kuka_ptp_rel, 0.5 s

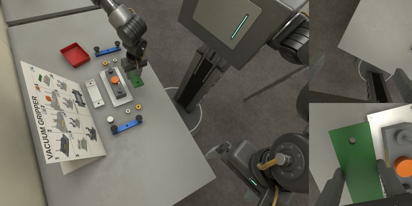R joints 90 24 -113 126 -71 -13 -64, 387 -171 131, 0 0 -100, 96 -27 0, 51. L joints 138 33 -133 94 -74 37 141, 533 343 434, 0 0 -100, 0 -100 0, 110. Torso joints 840. Base. Camera 714 206 840, -38 -25 -89, -73 67 12

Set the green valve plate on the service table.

R: PTP_REL {A1 -11.33, A2 -3.79, A3 -5.10, A4 -8.46, A5 5.36, A6 -10.49, A7 -4.89}
R: GRIP(40.6)
L: PTP_REL {A1 0.13, A2 0.07, A3 -0.04, A4 -0.02, A5 -0.08, A6 0.08, A7 -0.14}
SET_torso({t1 -0.9})
